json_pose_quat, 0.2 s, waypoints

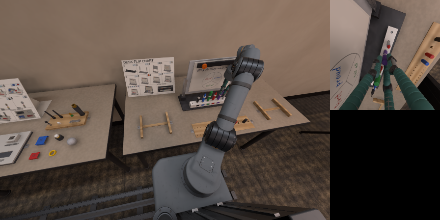R 558 -381 141, 5 0 -100, -50 -87 -3, 18. Base. Camera 12 157 735, 60 -11 -79, -17 -98 0
{"arm": {"position": [0.558, -0.381, 0.141], "rotation": [0.007, -0.966, 0.258, -0.026], "gripper": 0.018}, "base": [0.000, 0.000, 0.000]}

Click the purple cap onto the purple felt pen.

{"arm": {"position": [0.560, -0.381, 0.145], "rotation": [0.008, -0.966, 0.258, -0.026], "gripper": 0.000}}
